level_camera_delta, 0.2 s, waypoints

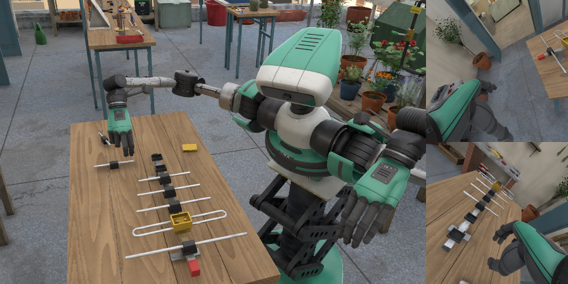R -267 642 1037, 1 100 -1, 28 -1 -96, 37, tips 15 21 124, 24 73 125, 6 73 125, -10 41 66, -21 39 59. L 305 494 545, 0 100 0, 75 0 66, 96, tips 15 12 123, 21 -106 124, 4 -106 125, -13 -107 122, -28 -104 102. Base. Camera 758, 1 51 86, 100 -3 0

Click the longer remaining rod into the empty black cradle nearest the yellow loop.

R462510529500499501500t500500500i500500500m500500500r500500500l501500499 L500500500 B500500500
